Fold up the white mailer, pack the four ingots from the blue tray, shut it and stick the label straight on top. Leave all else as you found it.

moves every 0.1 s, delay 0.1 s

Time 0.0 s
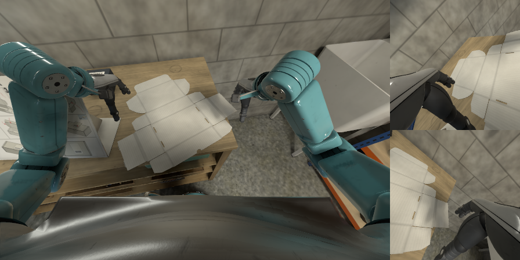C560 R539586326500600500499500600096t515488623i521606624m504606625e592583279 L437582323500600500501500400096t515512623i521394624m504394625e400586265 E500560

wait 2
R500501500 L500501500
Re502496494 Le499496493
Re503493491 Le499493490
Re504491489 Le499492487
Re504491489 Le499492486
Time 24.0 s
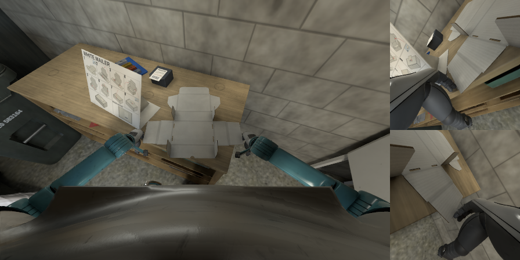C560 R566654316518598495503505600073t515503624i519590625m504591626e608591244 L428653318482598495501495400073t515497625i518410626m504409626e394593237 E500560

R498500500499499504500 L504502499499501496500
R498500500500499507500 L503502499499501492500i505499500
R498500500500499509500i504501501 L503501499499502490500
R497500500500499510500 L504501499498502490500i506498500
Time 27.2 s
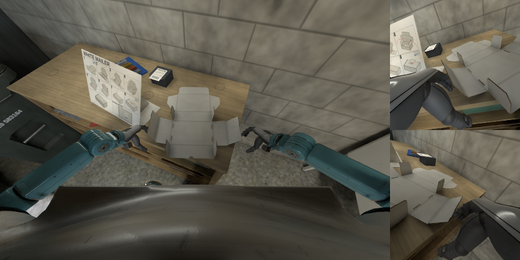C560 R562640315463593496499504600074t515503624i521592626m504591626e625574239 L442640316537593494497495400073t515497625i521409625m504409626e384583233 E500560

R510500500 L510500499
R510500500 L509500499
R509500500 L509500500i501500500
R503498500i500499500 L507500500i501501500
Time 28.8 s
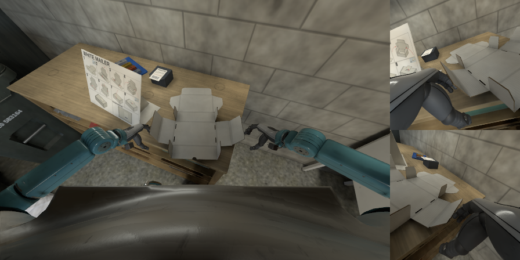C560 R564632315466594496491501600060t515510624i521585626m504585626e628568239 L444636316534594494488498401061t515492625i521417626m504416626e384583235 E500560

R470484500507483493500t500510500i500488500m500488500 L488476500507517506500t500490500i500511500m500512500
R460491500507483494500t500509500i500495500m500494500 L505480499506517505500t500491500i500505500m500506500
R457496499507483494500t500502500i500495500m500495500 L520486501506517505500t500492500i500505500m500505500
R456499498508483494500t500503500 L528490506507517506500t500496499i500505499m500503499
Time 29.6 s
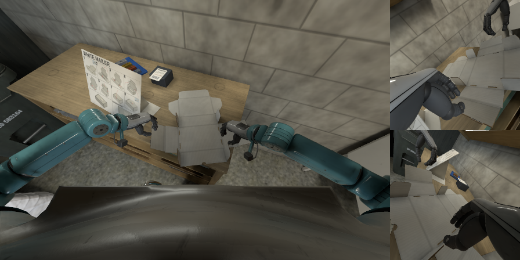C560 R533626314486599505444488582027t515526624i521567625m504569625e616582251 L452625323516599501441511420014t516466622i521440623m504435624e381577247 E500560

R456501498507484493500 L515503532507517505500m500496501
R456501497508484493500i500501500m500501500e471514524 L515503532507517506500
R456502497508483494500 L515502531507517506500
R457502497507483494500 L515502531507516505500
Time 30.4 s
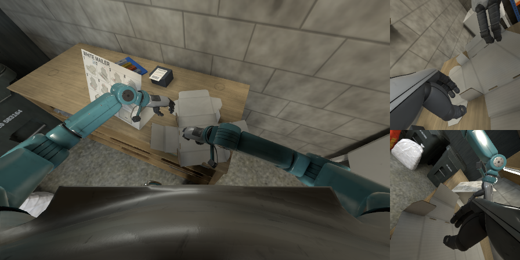C560 R496628312499597524410489542031t515524624i521570625m504570625e589593270 L464627351504599517409510461031t515476624i522430625m504430625e399579275 E500560

R457502496507483494500 L515503531507517506500
R457502497507484494500 L515503531507517506500
R461506497507484494500 L512507527507517505500
R472516497507483494500 L508517517508517505500
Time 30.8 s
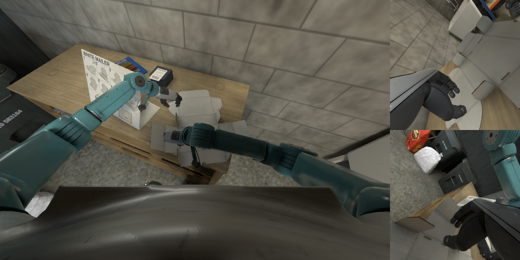C560 R477629310501594534402495518031t515524624i521570625m504570625e573593278 L470629364501597526401505486031t515476624i522430625m504430625e412577287 E500560

R485521498506486495500 L504521508507514505500
R494514499504492497500 L501513503
L500503501501502501500
hold
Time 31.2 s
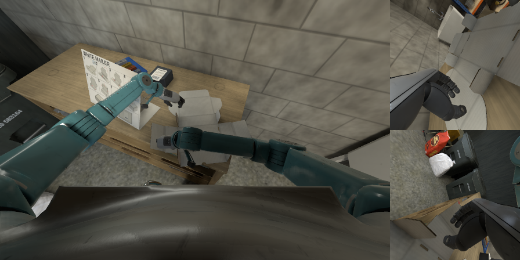C560 R471635310501591541400500501031t515524624i521570625m504570625e566591281 L471635368500595532400500502031t515476624i522430625m504430625e421576292 E500560

hold
R509500488499497500500 L502500488500496500500
R517500476499493500500 L504500476500492501500
R520500471500491500500 L506500470500491500500
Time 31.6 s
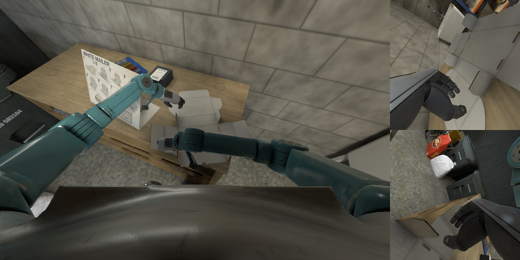C560 R474635307500591541400500498031t515524624i521570625m504570625e568591281 L472635365499595532400499498031t515476624i522430625m504430625e419576290 E500560

R518500473500491500500 L506500472501492499500
R512501483 L504501483500495500500
hold
L500500500
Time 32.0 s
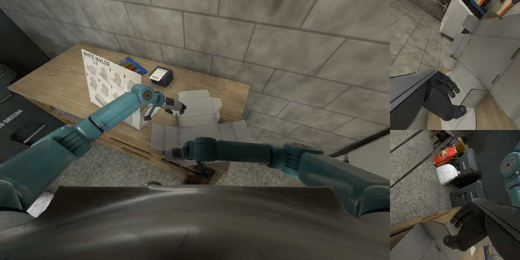C560 R480635298495591541401500488031t515524624i521570625m504570625e577592279 L474635356495594533401499489031t515476624i522430625m504430625e411581283 E500560

L500500500
hold
hold
R500512500t500505500i500496500m500495500 L499513500t500494500i500505500m500505500
R500524500500499500500 L499524500
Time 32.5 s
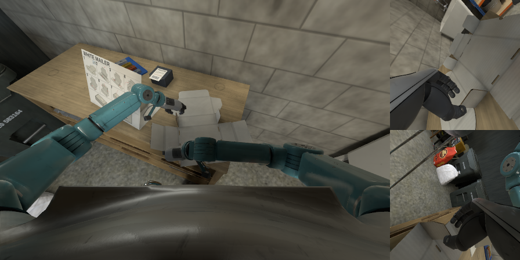C560 R480635298496591540401500489031t515524624i521570625m504570625e577592278 L474635356496595532401499489031t515476624i522430625m504430625e411581283 E500560

R500524500t500505500i500496500m500495500 L500524499t500494500i500506500m500505500
R501517499t500505500i500496500m500495500 L500517500t500495500i500506500m500505500
R500514499t500504500i500496500m500495500 L500514500t500496500i500506500m500505500
R500513500t500504500i500495500m500495500 L500513500500499500500t500496500i500506500m500505500
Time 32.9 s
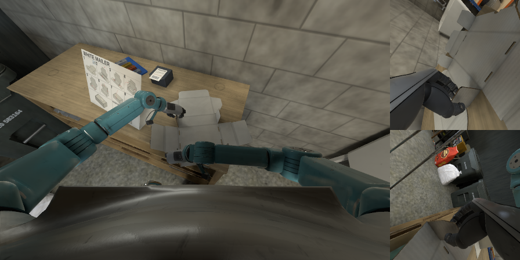C560 R480644298495591540401500488020t515529624i521565625m504564625e577594276 L474644356496595532401499489018t515469624i522436626m504436625e414583282 E500560

R500509500t500504500i500495500m500495500 L499509500t500496500i500506500m500505500
Rt500504500i500495500m500495500 Lt500495500i500506500m500505500
Rt500504500i500495500m500495500 Lt500495500i500506500m500505500
Rt500505500i500495500m500495500 Lt500495500i500506500m500505500
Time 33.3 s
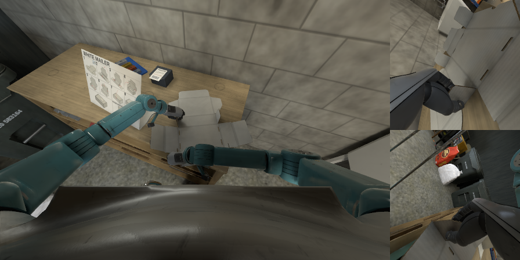C560 R480648298495591540401500488009t516534624i521559625m504558625e577594275 L474647355495595532401499488006t515464625i522444626m504443625e415585281 E500560

Rt500505500i500495500m500495500 Lt500495500i499503500m500505500
Rt500505500i500495500m500496500 L500500500t501490496i499508496m500502498
Rt500505498i500497499m500498499 Lt502479491i498515493m500505497
Rt501516493i499491495m500494496 Lt503471485i498520489m501508495
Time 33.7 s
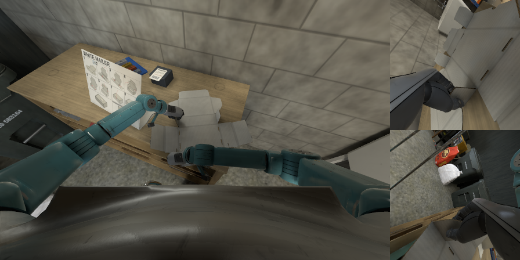C560 R480648298495591540401500488001t515538625i521553626m504554626e577594275 L474647355495595532401499488000t515462625i521447626m504447626e415585281 E500560

Rt503526487i498485492m501491494 Li498520490
Rt503528486i498484491m501490494 Li498521490m501509495
Ri500484492 Lt503473487
Rt504526488m500490495
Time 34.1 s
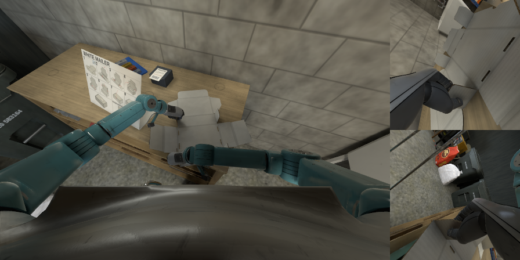C560 R480648298495591540401500488000t515540623i520552624m505553625e577594275 L474647356495595532401499488000t515459624i521447626m505447625e415585281 E500560

Ri496485493
hold
hold
R501497505 L501497495
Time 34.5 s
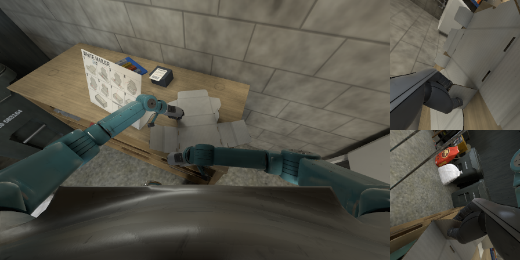C560 R480648298495591540401500488000t515540624i520552624m504553625e577594275 L474647355495595532401499488000t515459624i522448626m505447625e415585281 E500560

R501494511e501493510 L502494490499500500500
R501493517 L502494484497500500500
R501494521 L503496480496501499500
R501496525 L503499477496501499500
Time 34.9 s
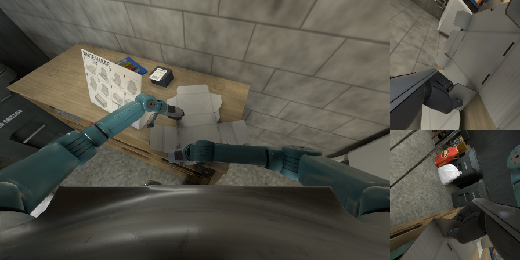C560 R480646300495592539401500487000t517541624i521552624m504553625e577592278 L474645353495595532401499488000t514459624i522448626m505447624e413584280 E500560

R500498526 L503502475496500500500t507472487m499508496
R500503528t500526488i499484492m501489494 L503506473495500500500
R499507527 L503511473495501500500t510472487
R499510525 L503515475495501500500
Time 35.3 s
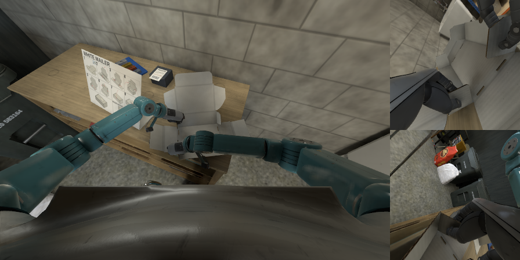C560 R479645309495592539401500487000t518541624i520552624m504553625e575589282 L475643345497596529401500487000t511460624i522448626m504448624e409586277 E500560

R499512522 L502518477495501500500m501507498
R500514520t499526487i503484492 L502520480495501501500
R500514517 L502519483495501501500
R500510512 L501514489
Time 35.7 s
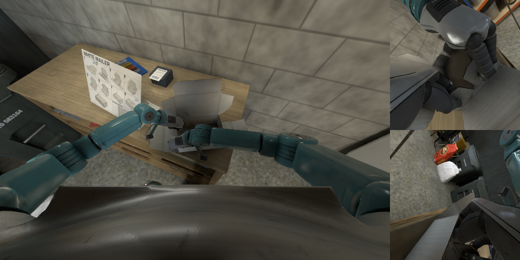C560 R479648316495592540401500487000t517540624i517552624m505552625e572587285 L476648337497597525401500488000t513460624i522448626m503448624e407588273 E500560

Rt501527487m499491495 Lt506472486m501508495
hold
L501511491
hold
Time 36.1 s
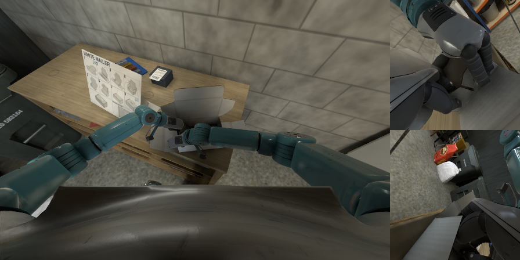C560 R478649317495592539401500487000t518540624i518551624m504552625e571587286 L476648337497597525401500488000t511460623i521448626m503448624e407588273 E500560

Rt500521491i501487495m501494497
R502506509t500507498i501496499m501498499
R502503509t500499500i500501500m500501500
R502497508m500501500
R501485504t499498500i499501500m500502500
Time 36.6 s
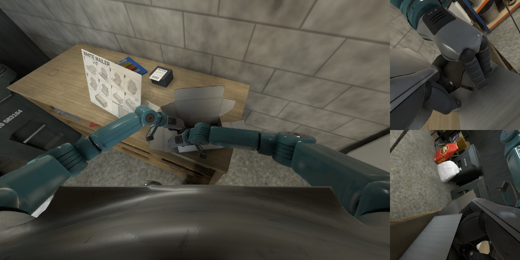C560 R479649318495592540401500487000t519538624i519553624m503553625e571587285 L476648336497597525401500488000t511460623i521448626m503448624e407588272 E500560

R501468497500501501500t499498500i499502500m500503500
R502455493499502501500t499495500i500506500m500507500
R509459487498502500500t498488500i501514500m500513500 L499511495499500501500
R517471481498502500500t497488500i502514501m500513500
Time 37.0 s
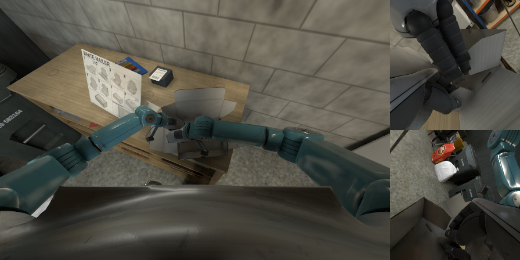C560 R480635317495592540401499489008t518535624i518557624m503558625e575584288 L477648335497597524401500488000t512459623i521448626m503447624e407588272 E500560

R529488472498502501500i502509501m500510500 L500511496500500501500
R537501466498502501500i502504501 L500511496501501501500
R541508464 L500511496501501501500
R541511465498501500500 L500511496501500501500
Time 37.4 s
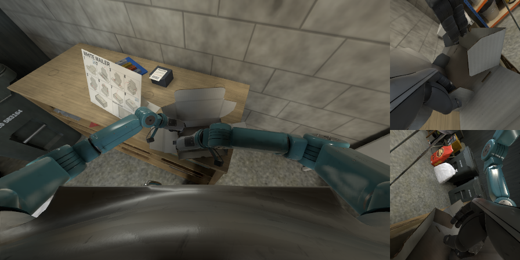C560 R493631304495593538400498492030t516524624i520569625m503570625e588584283 L477649336497596527401501488000t512460623i522448626m503447624e407588271 E500560

R534518470498502500500 L501511497502500502500
R526527477498502500500m501500500 L501511497502501502500
R514537488498501500500 L500510496503501501500
R505540498498501500500e499507491 L500511496504501501500
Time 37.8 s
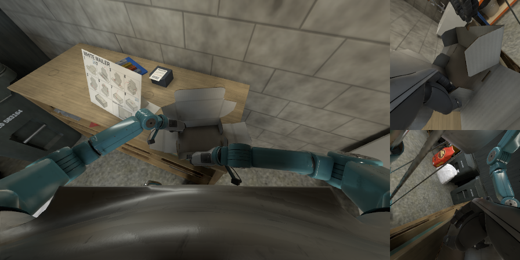C560 R506640293496593535400498494031t515524624i521569625m504570625e602585270 L477649336496595532401500487000t512460623i522448626m503448624e406589270 E500560

R500525506 L500511496504500502500
R499506512m500501501 L500511496505500502500
R499491520t496500500 L500511496505501502500
R498485526m500501501 L500511496505501502500
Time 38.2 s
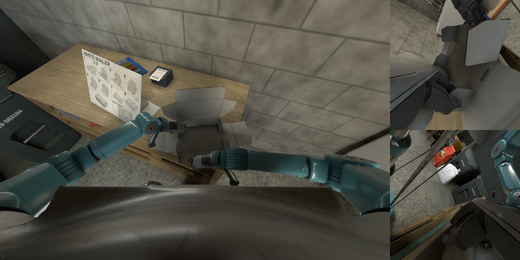C560 R506647294496594534400497495030t518524624i521567625m504570625e601587269 L477649336495591541401500487000t511460623i521448625m503448624e405590267 E500560

R497485530501501500500t495500500i500504501 L500511495506501502500
R498489529t495498501i500504501 L500511495507501502500
R499493523m500500501 L500512495510500502500
R499496518t496497501i500501500 L500513495513500503500
